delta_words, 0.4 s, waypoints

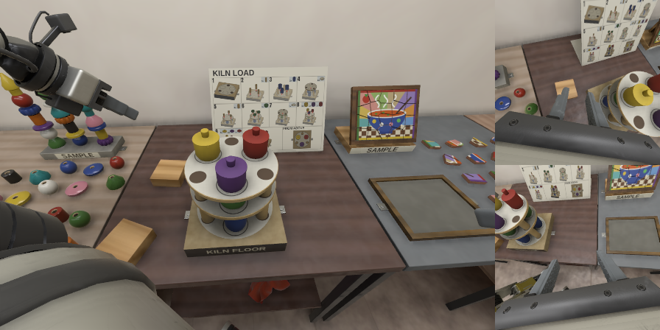R 317 197 137, -21 76 61, 95 1 32, 70. L -260 198 385, 32 76 56, 87 -1 -49, 32. Base. Head 32 43. Camera 473, 0 68 74, 100 0 0

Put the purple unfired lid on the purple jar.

R right 13 down 1 near 4 tipaway 0 L right 0 B500500500 E500499
